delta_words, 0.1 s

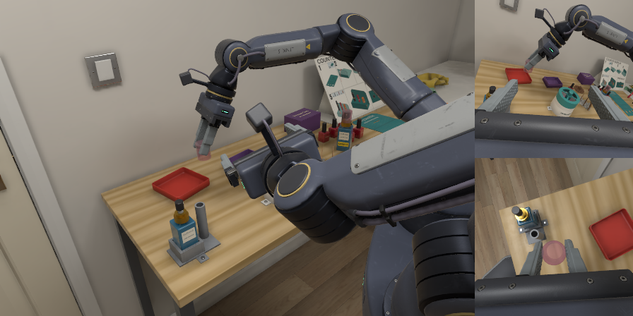R -110 339 710, -40 89 -19, -42 0 91, 33. L 19 241 495, -22 16 96, 92 -30 26, 110. Base. Camera 564, -3 47 88, 100 7 0

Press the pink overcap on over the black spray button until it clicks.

R left 27 down 5 near 54 cw 5 close 11 L right 0 tipaway 0 B500500500
